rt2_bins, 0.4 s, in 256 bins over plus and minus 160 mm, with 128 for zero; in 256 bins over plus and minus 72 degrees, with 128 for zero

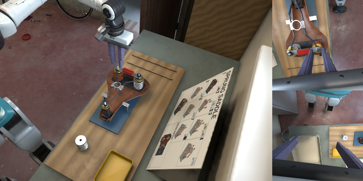R 342 -6 389, 0 0 -100, 0 100 0, 128. L 303 566 185, 0 0 -100, -98 -19 0, 27. Base. Camera 746 100 870, -34 47 -81, 79 61 2

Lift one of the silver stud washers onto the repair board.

0 128 128 128 128 128 128 0 128 128 114 128 128 128 201 128 128 128
